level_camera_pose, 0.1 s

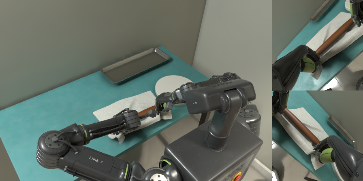R 151 921 860, 0 100 -1, -73 0 68, 0, tips 18 51 120, 25 59 126, 4 50 123, -12 49 122, -28 51 109. L -27 921 740, 0 100 0, 41 0 -91, 0, tips 18 -50 120, 23 -60 127, 4 -50 123, -13 -48 121, -28 -50 109. Base. Camera 974, 2 67 74, 100 -3 0
R538730465500600499427500568000t500500500i500500500m500500500r500500500l500500500 L493730435500600500541500409000t500500500i500500500m500500500r500500500l500500500 B500500500

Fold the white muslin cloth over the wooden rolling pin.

R535728470499600501427499569000t502523486i494476489m501494497 L490728439t503475485i496528488m501506497r500499500
